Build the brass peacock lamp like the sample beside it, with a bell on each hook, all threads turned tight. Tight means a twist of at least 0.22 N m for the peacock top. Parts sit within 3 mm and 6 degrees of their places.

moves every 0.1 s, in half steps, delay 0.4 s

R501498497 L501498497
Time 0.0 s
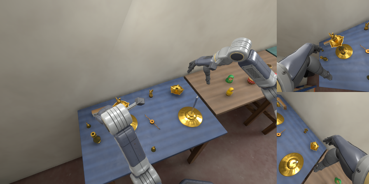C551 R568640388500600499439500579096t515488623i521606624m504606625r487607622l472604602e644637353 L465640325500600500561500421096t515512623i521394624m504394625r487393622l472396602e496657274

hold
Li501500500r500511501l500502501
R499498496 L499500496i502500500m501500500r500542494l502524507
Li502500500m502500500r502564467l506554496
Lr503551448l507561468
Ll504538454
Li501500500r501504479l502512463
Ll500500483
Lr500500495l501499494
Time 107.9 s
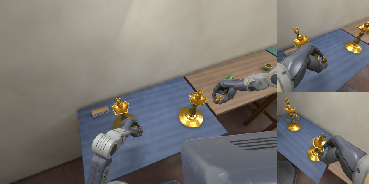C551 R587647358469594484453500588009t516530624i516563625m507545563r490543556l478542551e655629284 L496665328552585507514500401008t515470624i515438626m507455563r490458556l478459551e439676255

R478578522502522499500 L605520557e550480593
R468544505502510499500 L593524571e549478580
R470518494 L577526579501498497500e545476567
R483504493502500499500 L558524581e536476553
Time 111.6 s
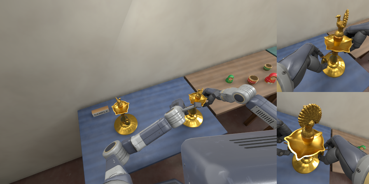C551 R580680373468595494485502599011t516529624i515564625m507545563r490543556l478542551e650642290 L553679361552585511517502401010t515471624i515436626m507455563r490458556l478459551e464666300

Rm500500506r500498507l501498506 Lt500507500m500502508r500502507l501502506
Rm500500506r500500504l500500504 Lm500500506r500501504l500501503
Rm500500505r500500502l500500502 Lm500499505r500500504l500500503
Rm499499504r500500502l500500502 Lr500500502l500500502
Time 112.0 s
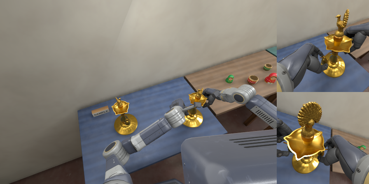C551 R580680373468595493485502599022t516522624i515572625m507544565r490542558l478541552e650642290 L553679361552585511517502401021t515478624i515428626m507456565r490458558l478459553e464666300

R501498497 L496500499r500500502
R517498500m500500501r500500502 L482500496r500500502
R533496503r500500502l500500501 L465498491r500500502l501500501e475504488
R549488506 L449488488r500501501e464504483
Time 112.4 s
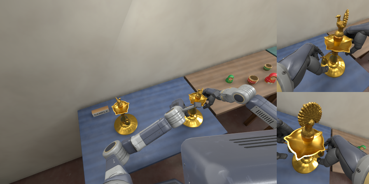C551 R580680373468595493485502599027t515518624i515576625m507544573r490541562l478540557e650642290 L553679361552585511517502401027t515483624i515424626m507457573r490459563l478460557e464666300

R556478510 L438476486e460504478
R567464515r500499501 L431464480l500500501e457502475
R568456519l501499501 L430458476e458498477
R557472516 L442472480
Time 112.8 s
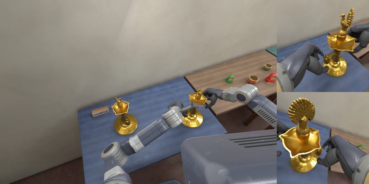C551 R585680374468595493485502599027t515517624i515576625m506544574r490541565l478540559e651641287 L548679360552585511517502401028t515483624i515424626m507456574r490459566l479461559e459667297

R538494512 L459494485
R519502506 L480502490
hold
hold
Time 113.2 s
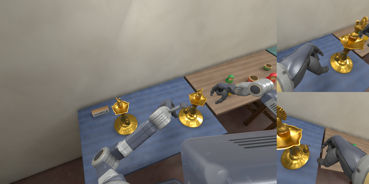C551 R600672378468595493485502599027t515517624i515576625m506544574r490540566l479539560e653637285 L533671356552585511517502401028t515483624i515424626m507456574r490460566l479461560e450668291

hold
L497500499
hold
hold
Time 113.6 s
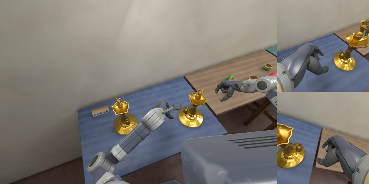C551 R603673379468595493485502599027t515517624i515576625m506544574r490540566l479539560e653637285 L530672355552585511517502401028t515483624i515424626m507456574r490460566l479461560e449669289

hold
hold
hold
hold
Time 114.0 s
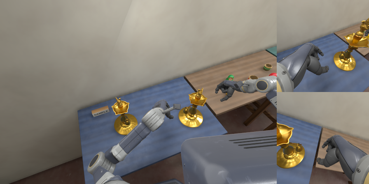C551 R603673379468595493485502599027t515517624i515576625m506544574r490540566l479539560e653637285 L530672355552585511517502401028t515483624i515424626m507456574r490460566l479461560e449669289

hold
hold
hold
hold
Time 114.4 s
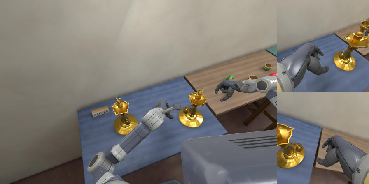C551 R603673379468595493485502599027t515517624i515576625m506544574r490540566l479539560e653637285 L530672355552585511517502401028t515483624i515424626m507456574r490460566l479461560e449669289

done
